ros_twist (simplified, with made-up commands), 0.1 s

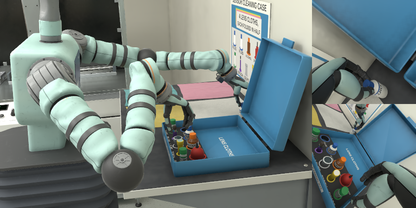R 382 -179 152, 0 -1 -100, 95 32 0, 36, tips 12 15 105, 17 63 105, 4 63 105. L 693 147 72, 0 0 -100, -99 16 0, 11, tips 13 -27 104, 18 -51 105, 3 -48 105. Base. Camera 224 -1177 591, 9 94 -34, 99 -12 -7

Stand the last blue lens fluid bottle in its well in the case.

right_twist: {linear: {x: 0.000, y: 0.000, z: 0.000}, angular: {x: 0.00, y: 0.00, z: 0.00}}
right_gripper: {position: 0.036}
right_thumb: {thumb_x: 0.000, thumb_y: 0.000, thumb_z: 0.000}
right_index: {index_x: 0.000, index_y: 0.000, index_z: 0.000}
right_middle: {middle_x: 0.000, middle_y: 0.000, middle_z: 0.000}
left_twist: {linear: {x: -0.002, y: 0.000, z: 0.139}, angular: {x: 0.00, y: 0.00, z: 0.00}}
left_gripper: {position: 0.000}
left_thumb: {thumb_x: 0.000, thumb_y: 0.000, thumb_z: 0.000}
left_index: {index_x: 0.000, index_y: 0.000, index_z: 0.000}
left_middle: {middle_x: 0.000, middle_y: 0.000, middle_z: 0.000}
cmd_vel: {linear: {x: 0.000, y: 0.000}, angular: {z: 0.00}}
